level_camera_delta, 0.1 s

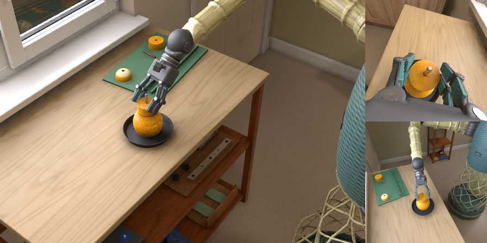R -119 1061 1248, -51 69 -51, -70 1 71, 63. Camera 1195, 0 67 74, 100 0 0

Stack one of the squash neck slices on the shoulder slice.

R501504500500500500494
